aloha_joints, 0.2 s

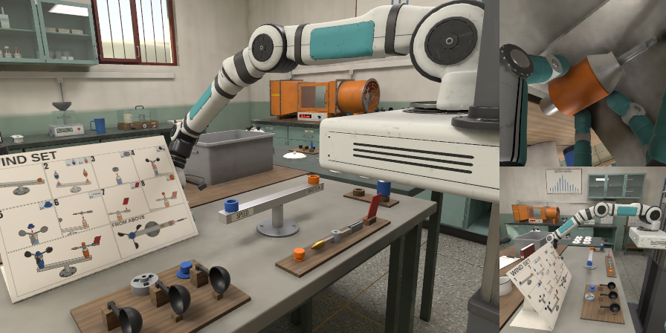R joints -12 79 48 34 57 -104, 724 264 36, -9 47 -88, -7 88 47, 51, tips 0 -34 146, 113 -37 129, 20 27 146, -20 27 146, -112 -37 130. Torso joints 796. Base. Camera -165 608 380, 77 -60 -22, -62 -78 -3
[-0.209, 1.378, 0.842, 0.599, 1.000, -1.809, 0.32, 0.000, -0.034, 0.146, 0.113, -0.037, 0.129, 0.020, 0.027, 0.146, -0.020, 0.027, 0.146, -0.112, -0.037, 0.130, 0.796, 0.000, 0.000, 0.000]

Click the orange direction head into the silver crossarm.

[-0.209, 1.379, 0.839, 0.599, 1.001, -1.809, 0.28, 0.000, -0.029, 0.146, 0.113, -0.037, 0.129, 0.017, 0.023, 0.146, -0.018, 0.024, 0.146, -0.113, -0.037, 0.129, 0.796, 0.000, 0.000, 0.000]
